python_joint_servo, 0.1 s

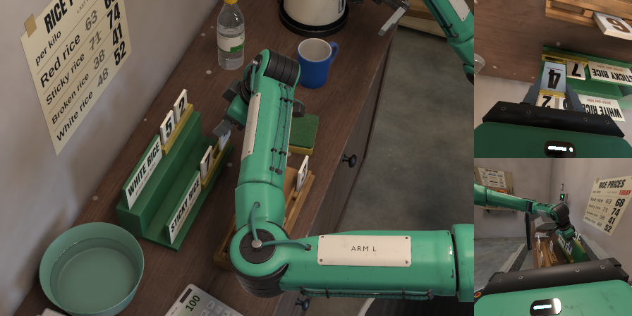R joints 9 34 22 129 -69 76 -49, 444 -255 309, 32 95 -7, 92 -29 28, 110. L joints 78 15 -80 95 50 -89 74, 652 -28 142, 49 -2 -87, 5 100 0, 49. Torso joints 601. Camera 306 908 1316, 20 -58 -79, -95 -33 0
right.servo_j([0.160, 0.586, 0.390, 2.260, -1.196, 1.334, -0.860])
right.gripper.move(0.110)
left.servo_j([1.361, 0.261, -1.404, 1.660, 0.880, -1.560, 1.285])
left.gripper.move(0.049)
torso.move(0.601)

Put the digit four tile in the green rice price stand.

right.servo_j([0.158, 0.585, 0.391, 2.260, -1.196, 1.335, -0.862])
left.servo_j([1.335, 0.248, -1.427, 1.604, 0.846, -1.503, 1.267])
left.gripper.move(0.038)
